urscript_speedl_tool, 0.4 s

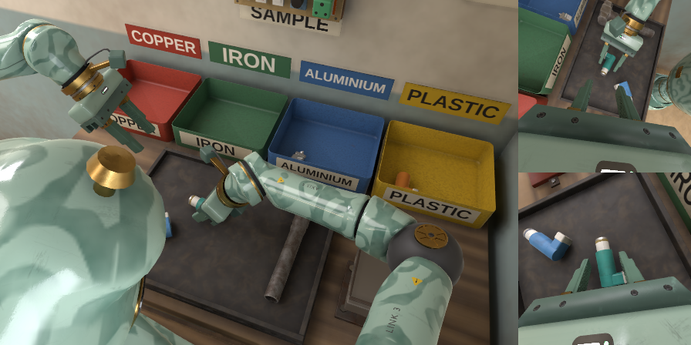R -110 677 476, -49 82 30, 51 -1 86, 52. L -220 511 519, 57 81 -13, -24 1 -97, 42. Base. Camera 711, 0 76 65, 100 0 0

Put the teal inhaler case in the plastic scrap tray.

speedl(in_tool([0.000, 0.002, 0.002, -0.01, 0.00, 0.00]), a=5) # right
rq_move(254) # right
speedl(in_tool([0.000, 0.000, 0.000, 0.00, 0.00, 0.00]), a=5) # left
rq_move(157) # left
set_base([0.000, 0.000, 0.000])
